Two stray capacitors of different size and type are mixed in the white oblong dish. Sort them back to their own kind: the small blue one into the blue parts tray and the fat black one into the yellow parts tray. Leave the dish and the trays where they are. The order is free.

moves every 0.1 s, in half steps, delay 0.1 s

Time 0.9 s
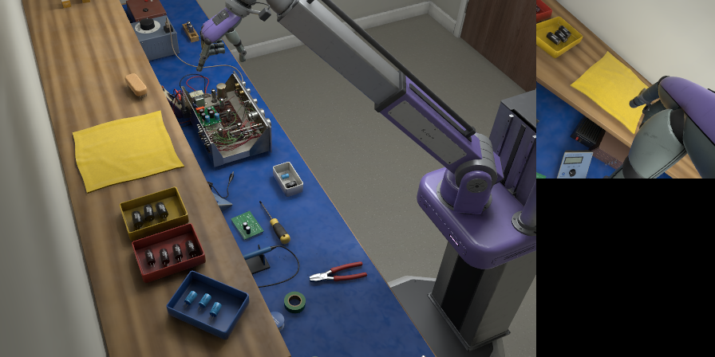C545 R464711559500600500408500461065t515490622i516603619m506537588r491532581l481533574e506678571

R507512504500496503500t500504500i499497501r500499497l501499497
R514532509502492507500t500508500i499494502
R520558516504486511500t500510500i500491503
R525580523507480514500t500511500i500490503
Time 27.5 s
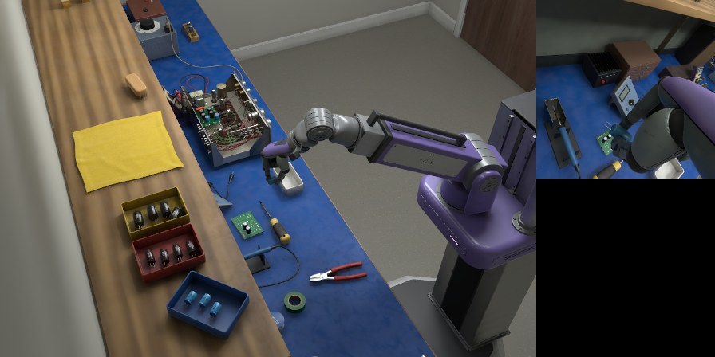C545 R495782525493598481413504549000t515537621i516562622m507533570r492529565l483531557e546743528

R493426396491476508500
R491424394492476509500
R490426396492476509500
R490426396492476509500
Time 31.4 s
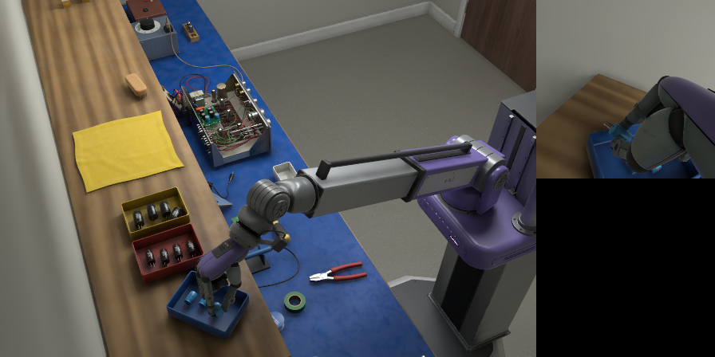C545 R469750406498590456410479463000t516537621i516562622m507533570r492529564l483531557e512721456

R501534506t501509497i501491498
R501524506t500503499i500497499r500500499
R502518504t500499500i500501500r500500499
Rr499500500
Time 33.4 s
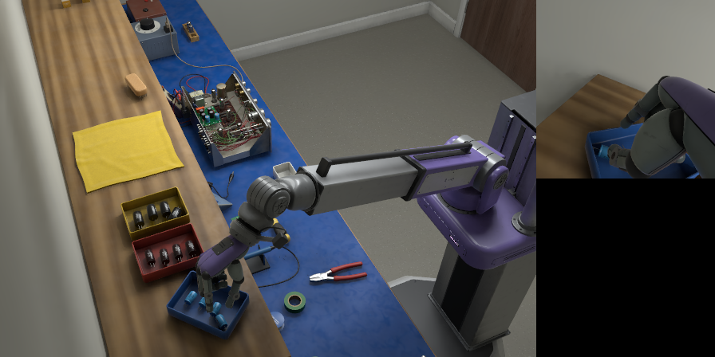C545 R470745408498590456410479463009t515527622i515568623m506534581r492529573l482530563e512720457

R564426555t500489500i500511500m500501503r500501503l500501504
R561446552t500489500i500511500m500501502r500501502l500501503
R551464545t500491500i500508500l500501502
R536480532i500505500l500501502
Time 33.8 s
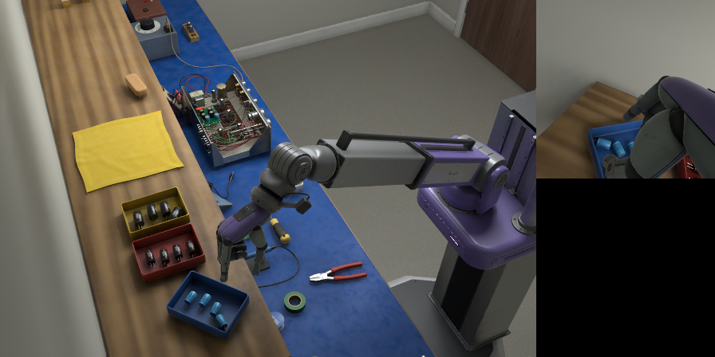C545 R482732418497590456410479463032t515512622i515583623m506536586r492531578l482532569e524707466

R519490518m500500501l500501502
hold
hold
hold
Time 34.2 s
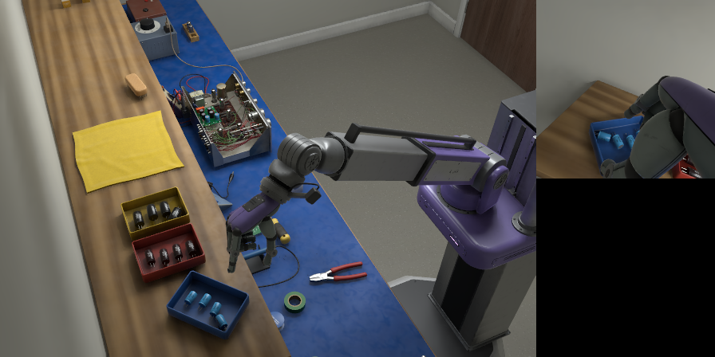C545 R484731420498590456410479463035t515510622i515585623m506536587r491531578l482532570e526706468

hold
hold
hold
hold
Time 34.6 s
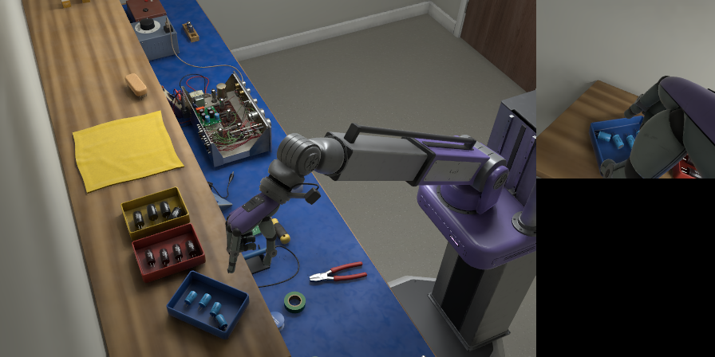C545 R484731420498590456410479462035t515510622i515585623m506536587r491531578l482532570e526706468

hold
hold
hold
hold
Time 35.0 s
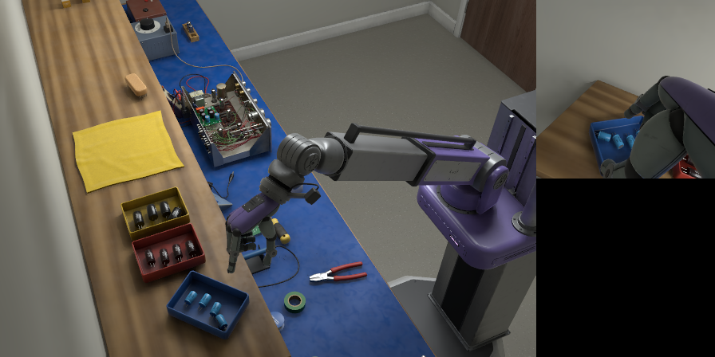C545 R484731420498590456410479462035t515510622i515585623m506536587r491531578l482532570e526706468

done
